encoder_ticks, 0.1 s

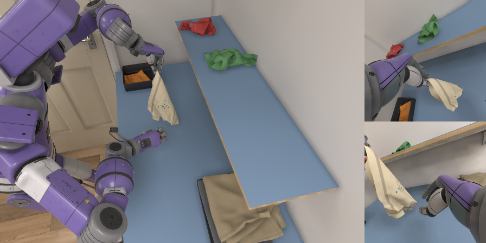R joints 84 49 -107 131 -26 -56 151, 422 1 924, 26 76 -59, 96 -19 19, 23, tips 15 28 124, 21 66 125, 4 66 126, -13 66 122. L joints 121 47 -81 124 65 -104 94, 474 154 1111, 0 0 -100, -92 -38 0, 0, tips 15 -41 126, 23 -51 126, 4 -50 126, -13 -47 122. Torso joints 453. Base. Camera 416 -625 1700, 13 64 -76, 97 -23 -3
3009,2606,825,3535,1756,1415,3766,23,15,28,124,21,66,125,4,66,126,-13,66,122,3427,2583,1127,3464,2790,867,3114,0,15,-41,126,23,-51,126,4,-50,126,-13,-47,122,453,0,0,2048

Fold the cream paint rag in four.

3000,2591,823,3539,1731,1377,3780,23,15,28,125,21,67,126,4,66,126,-13,66,122,3466,2563,1083,3455,2808,849,3182,0,16,-62,118,20,-40,121,4,-43,123,-13,-47,122,452,0,0,2048
